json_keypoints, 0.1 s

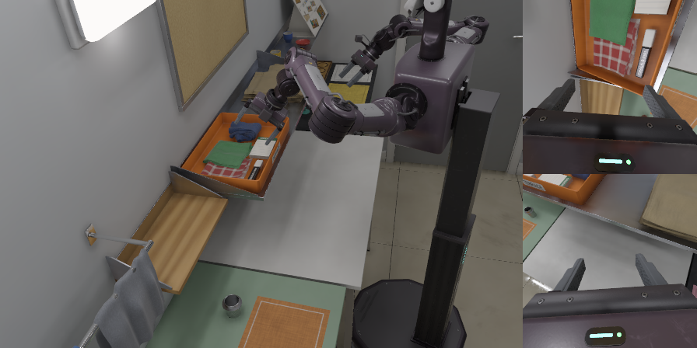R 431 -233 488, 53 52 -67, 71 -70 1, 79. L 490 351 555, 54 23 -81, -78 -22 -59, 108. Base. Camera -275 1375 1324, 48 -65 -59, -84 -54 -8
{"right": {"points": [367.8, -295.8, 568.5, 395.7, -198.2, 487.5, 466.2, -268.0, 488.5]}, "left": {"points": [424.8, 323.6, 652.2, 440.1, 337.0, 517.8, 539.4, 365.7, 592.5]}, "base": [0.0, 0.0, 0.000]}

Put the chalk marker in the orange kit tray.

{"done": true}
